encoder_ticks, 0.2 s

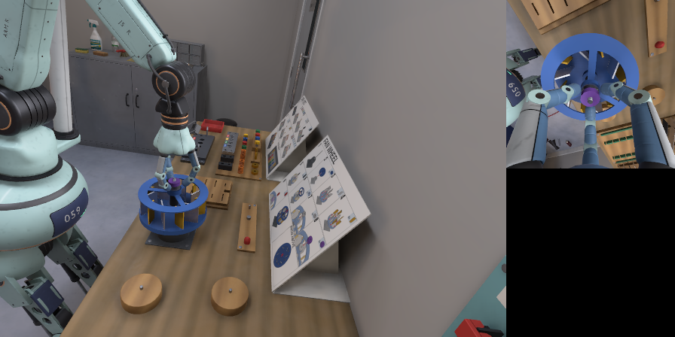R joints 2 8 121 0 44 45, 386 -13 174, 1 -1 -100, 69 -72 1, 36, tips 0 -26 146, 23 13 147, -23 13 147. Torso joints 295. Base. Camera 607 -606 569, -4 88 -47, 98 12 14
2067,2142,3421,2045,2547,2557,36,0,-26,146,23,13,147,-23,13,147,295,0,0,2048

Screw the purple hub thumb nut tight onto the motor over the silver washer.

2067,2142,3420,2044,2548,2245,36,0,-26,146,23,13,147,-22,12,147,295,0,0,2048
